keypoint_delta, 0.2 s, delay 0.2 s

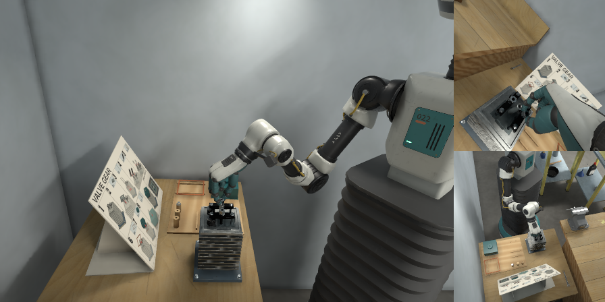R 21 481 678, -3 100 2, -95 -3 -32, 0, tips 8 38 124, 27 55 125, 7 45 69, -10 42 62, -22 41 56. Base. Camera 698, 3 43 90, 100 -8 0

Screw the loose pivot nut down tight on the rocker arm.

R501500499504500502495500499t511508498i494491496m500500499r500500500l500500499 B500500500
